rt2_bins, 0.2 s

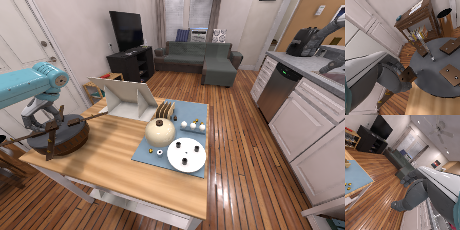R 510 -390 464, 34 -2 -94, 94 -4 34, 59, tips 15 9 124, 21 84 125, 4 84 125. L 523 512 204, -1 0 -100, 54 -84 0, 34, tips 14 -22 124, 20 -71 125, 4 -71 126. Base. Head 0 39. Camera 174 0 542, 78 0 -63, 0 -100 0

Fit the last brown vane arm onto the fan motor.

0 128 128 128 128 128 128 98 128 128 128 128 128 128 128 128 128 129 133 124 128 128 128 203 128 128 128 128 128 128 128 128 128 128 128 128 128 128
